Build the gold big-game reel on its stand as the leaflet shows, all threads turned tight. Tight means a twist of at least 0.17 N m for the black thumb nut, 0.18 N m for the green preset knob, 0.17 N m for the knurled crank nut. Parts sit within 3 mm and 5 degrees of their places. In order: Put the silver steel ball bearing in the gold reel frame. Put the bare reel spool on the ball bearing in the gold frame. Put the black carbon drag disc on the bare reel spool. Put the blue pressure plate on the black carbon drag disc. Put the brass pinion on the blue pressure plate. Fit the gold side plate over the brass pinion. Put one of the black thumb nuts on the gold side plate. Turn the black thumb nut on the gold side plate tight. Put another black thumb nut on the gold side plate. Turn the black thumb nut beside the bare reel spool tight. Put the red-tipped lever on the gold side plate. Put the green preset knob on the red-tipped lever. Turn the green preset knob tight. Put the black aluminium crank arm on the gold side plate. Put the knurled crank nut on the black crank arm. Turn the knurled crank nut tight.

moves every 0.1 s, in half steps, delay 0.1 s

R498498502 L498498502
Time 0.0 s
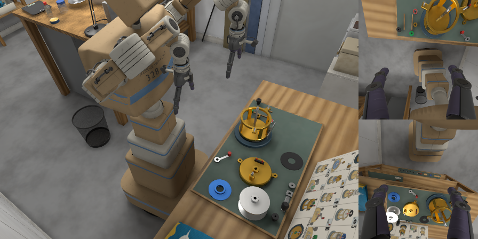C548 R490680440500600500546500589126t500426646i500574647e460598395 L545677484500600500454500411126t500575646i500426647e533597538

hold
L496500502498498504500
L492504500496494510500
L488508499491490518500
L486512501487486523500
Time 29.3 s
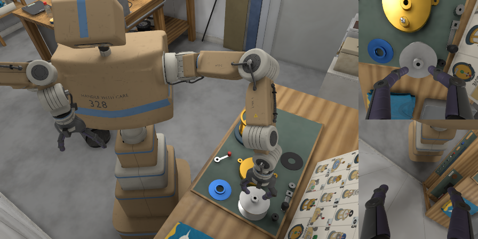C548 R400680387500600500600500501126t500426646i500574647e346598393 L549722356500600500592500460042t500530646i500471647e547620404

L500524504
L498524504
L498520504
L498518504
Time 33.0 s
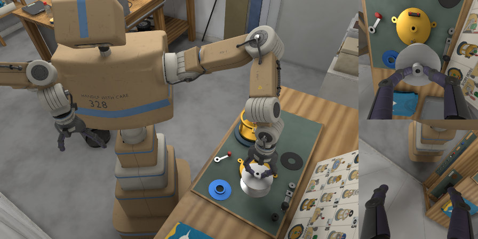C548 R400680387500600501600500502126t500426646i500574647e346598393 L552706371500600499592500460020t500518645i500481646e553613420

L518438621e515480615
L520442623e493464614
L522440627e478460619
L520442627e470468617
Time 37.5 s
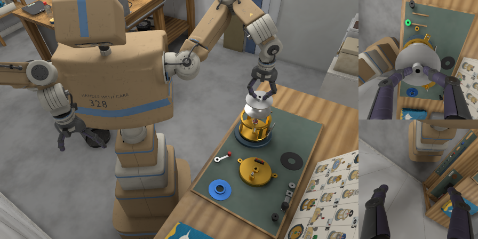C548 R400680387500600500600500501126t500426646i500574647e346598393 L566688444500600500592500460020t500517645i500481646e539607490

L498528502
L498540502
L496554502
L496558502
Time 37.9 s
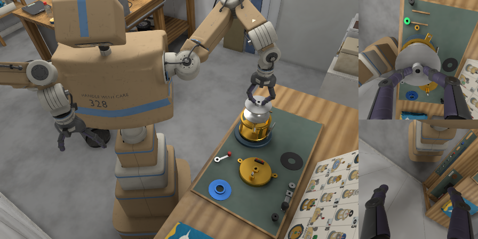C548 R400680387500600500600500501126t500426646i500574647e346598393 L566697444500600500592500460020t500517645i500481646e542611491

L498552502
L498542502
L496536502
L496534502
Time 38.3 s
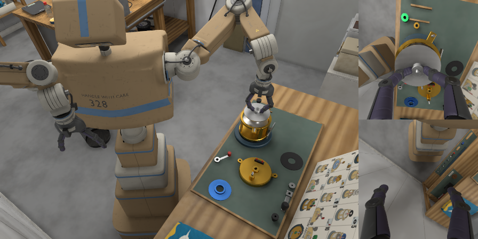C548 R400680387500600500600500502126t500426646i500574647e346598393 L566707444500600500592500460020t500518645i500481645e546616490

L498542502
L498544502
L498542502
L498538502
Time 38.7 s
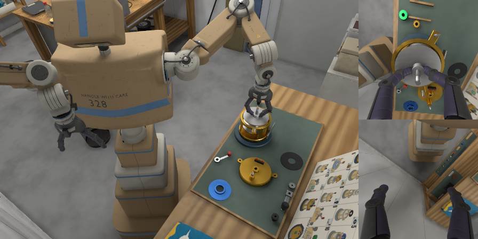C548 R400680387500600500600500501126t500426646i500574647e346598392 L566714444500600500592500460019t500518645i500482645e549620489

L498534502
L498528502
L498524502
Lt500467481i500546470
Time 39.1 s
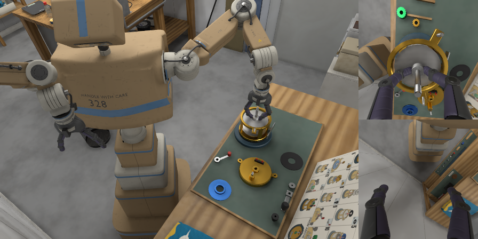C548 R400680387500600500600500501126t500426646i500574647e346598393 L566718444501600500592499460019t500517645i500481645e550622489

hold
L498514502
L498506502
L498500502
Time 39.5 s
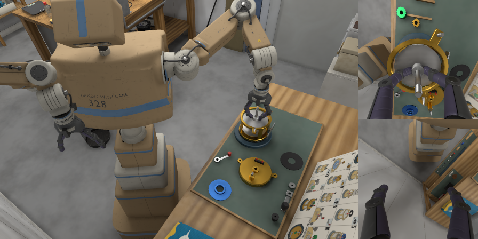C548 R400680387500600500600500501126t500426646i500574647e346598392 L566718444501600500592499460019t500517644i500481644e550622489

L498496502
L498494502
hold
hold
L498498502t500474487i500538479
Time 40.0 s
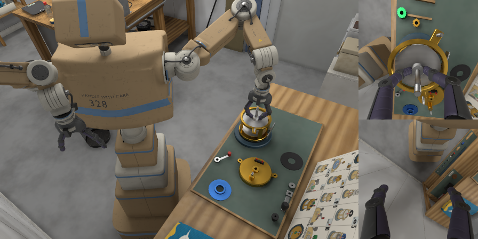C548 R400680387500600500600500501126t500426646i500574647e346598393 L566718444500600500592500460020t500517644i500481645e550622489

Lt500491497i500514496
Lt500501500i500499500
Lt500503500i500497500
hold
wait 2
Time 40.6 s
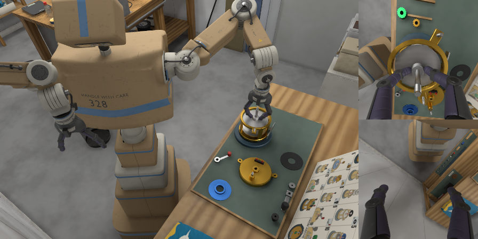C548 R400680387500600500600500501126t500426646i500574647e346598393 L566718444500600500592500460026t500521645i500478645e550622489

hold
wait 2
L498476502
L498454502
L496430502e480472509
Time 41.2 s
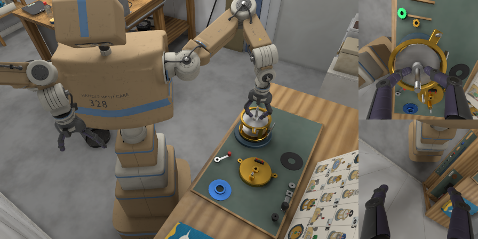C548 R400680387500600500600500501126t500426646i500574647e346598393 L566715444500600500592500460027t500521645i500478645e550621489

L498416500t500503501i500499501e476468507
L506420490i500498501
L517436477t500507501i500495501
L530466459e516470451
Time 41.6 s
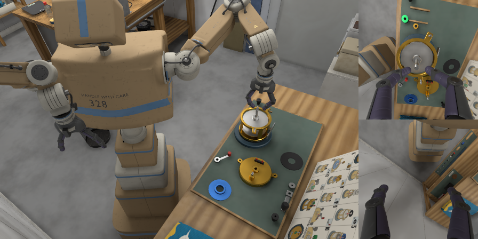C548 R400680387500600500600500501126t500426646i500574647e346598393 L567700443501600500592499460030t500523646i500476646e545614490

L539490446e531478435
L545520438i500498500
L547542436
L549566434
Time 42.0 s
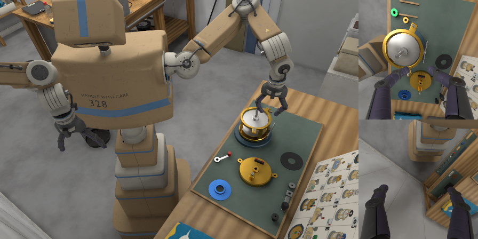C548 R400680387500600500600500501126t500426646i500574647e346598393 L575701431500600500592500460039t500528646i500473646e551611478

L549582434
L547596432
L545600438
L541596444
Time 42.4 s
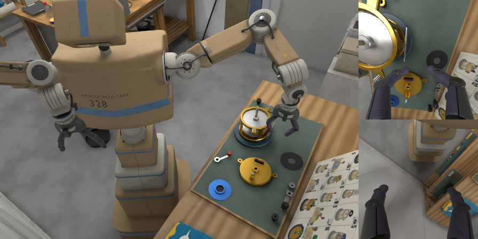C548 R400680387500600500600500502126t500426646i500574647e346598393 L585718417499600500592501460039t500528646i500472646e562622463

L534586454
L523568469
L513550483
L504528492
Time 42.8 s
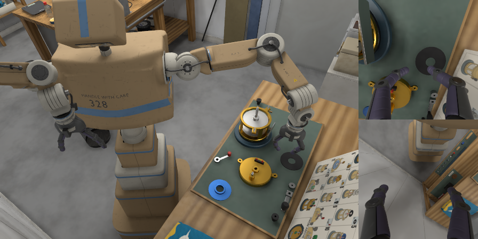C548 R400680387500600500600500502126t500426646i500574647e346598393 L592735409499600500592501460039t500528646i500472646e567637450

L500514498
hold
L500502502
hold
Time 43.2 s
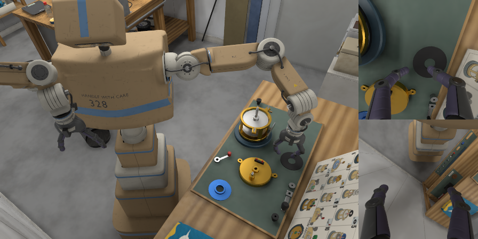C548 R400680387500600500600500501126t500426646i500574647e346598393 L592738408500600500592500460039t500528646i500472646e567641448

hold
hold
L498508502
L498522502
L498528502
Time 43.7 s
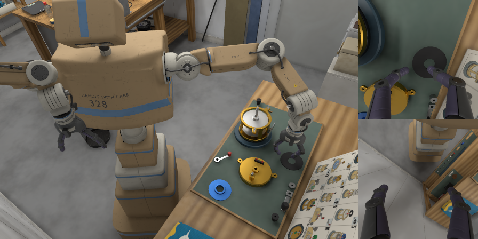C548 R400680387500600500600500501126t500426646i500574647e346598393 L593739408500600500592500460039t500528646i500472646e567641448

L498524502
L498512504
hold
hold
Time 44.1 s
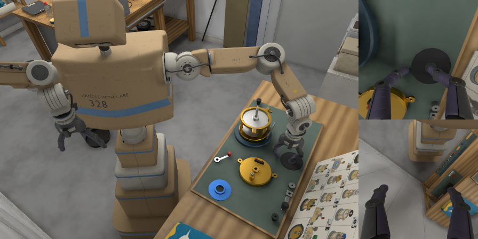C548 R400680387500600500600500501126t500426646i500574647e346598393 L593745408500600500592500460039t500528646i500472646e568644447

Lt500495500i500505500
Lt500488500i500511500
hold
Lt500496500i500508500
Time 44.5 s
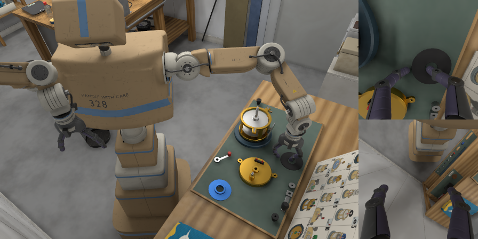C548 R400680387500600500600500501126t500426646i500574647e346598393 L593745408500600500592500460031t500523646i500475646e568644447

Lt500496499i500507498
Lt500494498i500509497
Lt500493498i500510497
Lt500494498i500509497
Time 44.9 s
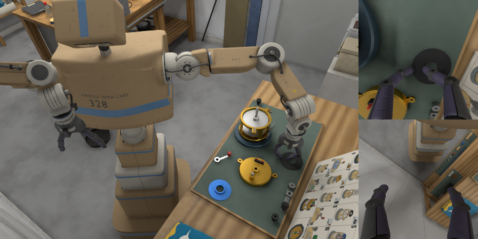C548 R400680387500600500600500501126t500426646i500574647e346598393 L593745408500600500592500460016t500516645i500483646e568644447

Lt500493498i500511497
Lt500493497i500512496
Lt500492497i500513495
L498494502t500491496i500514494
L496476502t500490496i500516494
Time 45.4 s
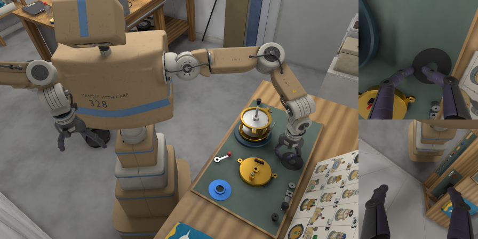C548 R400680387500600500600500501126t500426646i500574647e346598393 L593745408500600500592500460015t500515645i500483646e568644447

L494452500
L484422497t500488495i500518492
L472404493t500492497i500511495
L464406490t500491497i500511495
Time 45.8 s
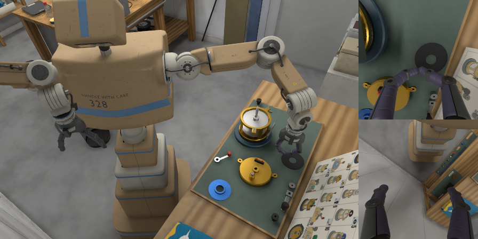C548 R400680387500600500600500501126t500426646i500574647e346598393 L591734407501600500592499460000t500508642i500495642e567639449

L468428490t500504502i500496503
L482464497t500507504i500492505
hold
L498498502
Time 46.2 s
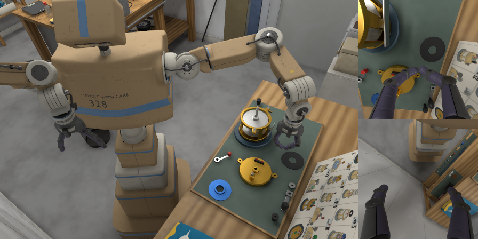C548 R400680387500600500600500501126t500426646i500574647e346598393 L586722406501600500592499460004t500512645i500491645e566633452

Lt500501500
hold
Lt500502500i500498500
L502506504t500514500i500486500
L510522508t500515500i500485500
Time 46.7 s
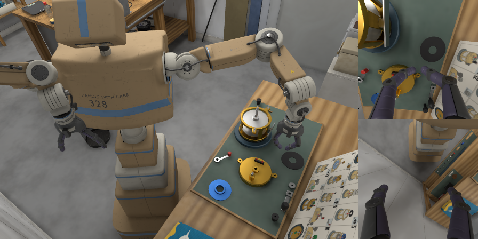C548 R400680387500600500600500501126t500426646i500574647e346598393 L586722405500600500592500460010t500514646i500487647e566634452

L519540513
L527554515
L527554515t500501500
L523544513
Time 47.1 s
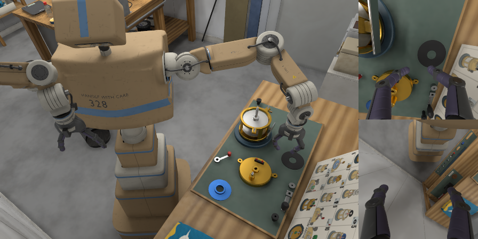C548 R400680387500600500600500501126t500426646i500574647e346598393 L590731407500600500592500460039t500528646i500473647e567637450

L512530509
L504516504
L498506502
hold
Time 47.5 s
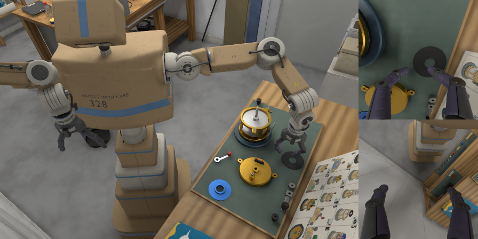C548 R400680387500600500600500501126t500426646i500574647e346598393 L594738409500600500592500460040t500529646i500472647e567640448

hold
L498498504
hold
L498496502
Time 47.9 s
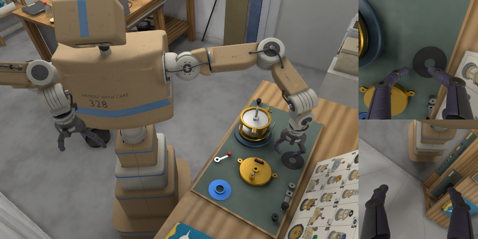C548 R400680387500600500600500501126t500426646i500574647e346598393 L594739409500600500592500460040t500529646i500472647e567641448

hold
L498496502
L498506502
L498520502
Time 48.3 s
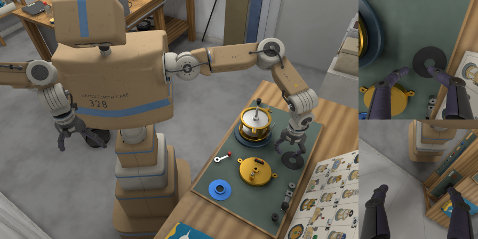C548 R400680387500600500600500501126t500426646i500574647e346598393 L594739409500600500592500460040t500529646i500472647e567641448

L498526502
L498524502500500500500
L498516504
hold
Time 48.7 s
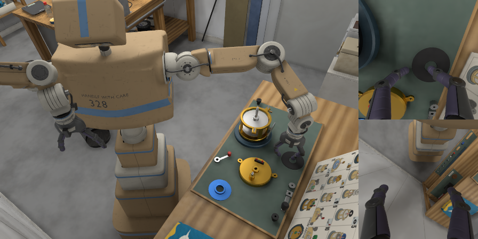C548 R400680387500600500600500501126t500426646i500574647e346598393 L594744409500600500592500460040t500529646i500472647e568644447

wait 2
L498498502
Lt500494500i500506500
L498500502t500488500i500512500
Lt500488500
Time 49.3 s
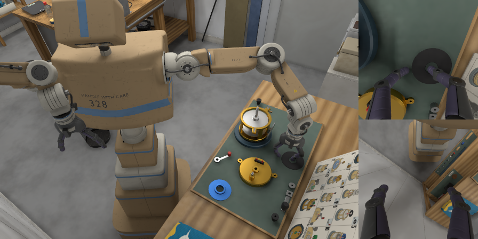C548 R400680387500600500600500501126t500426646i500574647e346598393 L594745409500600500592500460038t500528646i500473646e568644446

Lt500495500i500513500
Lt500496500i500507500
Lt500497500i500507499
Lt500497499i500507498
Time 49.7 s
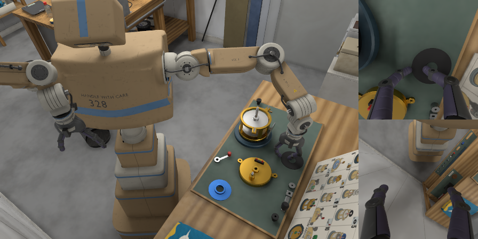C548 R400680387500600500600500501126t500426646i500574647e346598393 L593744409499600500592501460023t500518646i500479648e568645446

L500502500t500491496i500517494
Lt500487494i500524490
Lt500491497i500517494
Lt500490496i500518493
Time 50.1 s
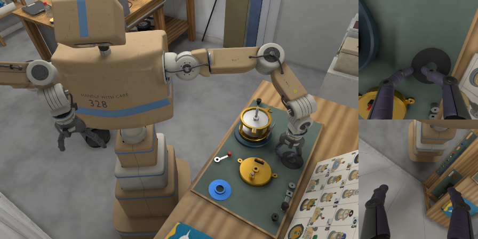C548 R400680387500600500600500501126t500426646i500574647e346598393 L594745409500600500592501460015t500514645i500482646e568645446

Lt500489496i500519493
Lt500488495i500520492
Li500522491
Lt500487494i500523490
Lt500486494i500524490
L500496500
L500492500
L498486500
L496482502
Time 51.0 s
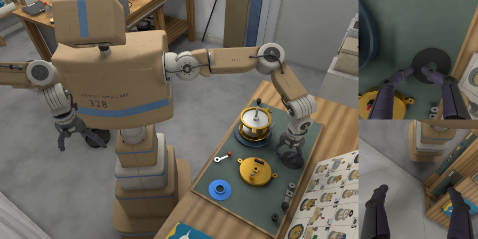C548 R400680387500600500600500501126t500426646i500574647e346598393 L594744409500600500592500460015t500514646i500483646e568644446

L496478504
L498476504
L498476502
L498478502
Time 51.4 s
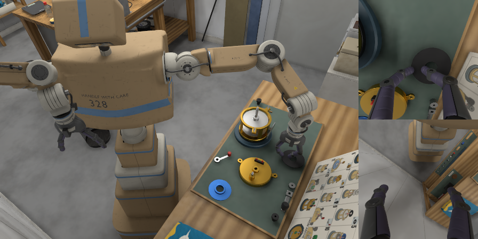C548 R400680387500600500600500501126t500426646i500574647e346598393 L594741409500600500592500460014t500514646i500483646e568642447

hold
L498492504
hold
hold
L496474502
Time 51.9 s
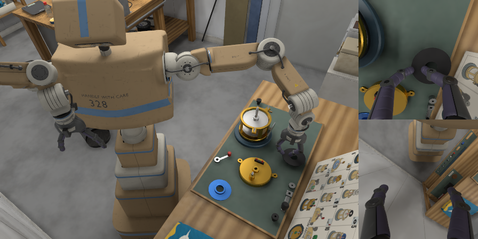C548 R400680387500600500600500501126t500426646i500574647e346598393 L594739409500600500592500460014t500514646i500483646e567641448

L492450500
L484426495
L474418493
L459426488e494464508
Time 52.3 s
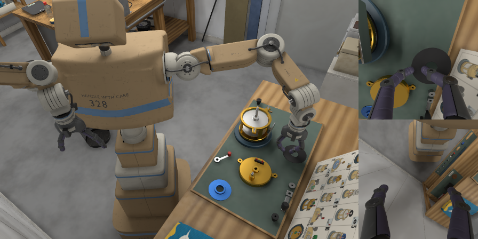C548 R400680387500600500600500501126t500426646i500574647e346598393 L593731408500600500592500460014t500514646i500483646e567637450

L443450481e492462500
L421474472e493468488
L404490465e497484482
L386500459e501500474
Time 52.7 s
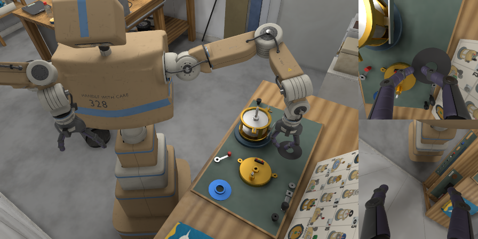C548 R400680387500600500600500501126t500426646i500574647e346598393 L582720404501600500592499460014t500514646i500483646e565629451

L378502454e500502456
L376504454e501506446
L384502458e491488432
L386504457e478466415
